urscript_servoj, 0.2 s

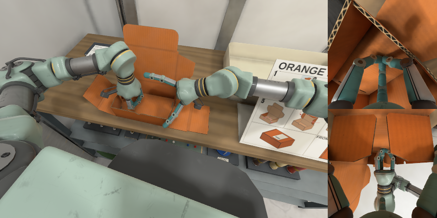R joints 81 22 -98 106 -90 29 91, 422 148 933, -7 85 -53, -88 19 43, 142, tips 0 -108 128, 95 56 129, -94 54 130. L joints 62 55 -68 122 -145 120 100, 405 269 854, 0 1 -100, 22 97 1, 0, tips 0 6 143, 6 -3 143, -5 -3 143. Torso joints 340. Base. Head 19 55. Camera 92 24 1363, 54 18 -82, 32 -95 0
servoj([1.4140, 0.3773, -1.7065, 1.8481, -1.5734, 0.5087, 1.5857]) # right
rq_move(0) # right
set_thumb([0.000, -0.108, 0.128]) # right
set_index([0.095, 0.056, 0.129]) # right
set_middle([-0.094, 0.054, 0.130]) # right
servoj([1.0865, 0.9611, -1.1925, 2.1324, -2.5378, 2.0917, 1.7374]) # left
rq_move(255) # left
set_thumb([0.000, 0.006, 0.143]) # left
set_index([0.006, -0.003, 0.143]) # left
set_middle([-0.005, -0.003, 0.143]) # left
set_torso([0.340])
set_base([0.000, 0.000, 0.0000])
set_head([0.3245, 0.9655])

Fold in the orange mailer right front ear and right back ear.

servoj([1.4042, 0.3828, -1.7039, 1.8460, -1.5669, 0.5061, 1.5671]) # right
set_thumb([0.000, -0.102, 0.132]) # right
set_index([0.087, 0.050, 0.135]) # right
set_middle([-0.085, 0.049, 0.137]) # right
servoj([1.0652, 0.9556, -1.1958, 2.1227, -2.5390, 2.0723, 1.7388]) # left
rq_move(243) # left
set_thumb([0.000, -0.007, 0.136]) # left
set_index([-0.011, 0.007, 0.131]) # left
set_middle([0.012, 0.007, 0.131]) # left
